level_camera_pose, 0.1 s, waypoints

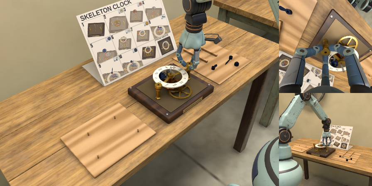R 175 647 902, -1 100 0, -68 0 -73, 19, tips 0 -17 146, 15 9 146, -16 9 146. Base. Camera 758, -2 66 75, 100 3 0
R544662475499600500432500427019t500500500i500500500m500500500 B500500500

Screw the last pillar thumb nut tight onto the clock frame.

R544663475499600500432500427004t500511495i484493492m516491491
